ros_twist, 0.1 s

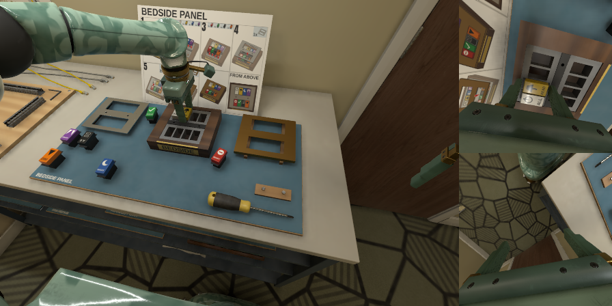R 377 -329 164, 0 1 -100, 40 92 1, 110. L 600 247 63, 0 0 -100, -100 -2 0, 54. Base. Head 12 52. Camera 157 15 472, 60 13 -79, 21 -98 0

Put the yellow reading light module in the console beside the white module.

right_twist: {linear: {x: 0.000, y: 0.000, z: 0.000}, angular: {x: 0.00, y: 0.00, z: 0.00}}
right_gripper: {position: 0.110}
left_twist: {linear: {x: 0.000, y: 0.000, z: 0.000}, angular: {x: 0.00, y: 0.00, z: 0.00}}
left_gripper: {position: 0.059}
cmd_vel: {linear: {x: 0.000, y: 0.000}, angular: {z: 0.00}}
head: {pan: 0.00, tilt: 0.00}
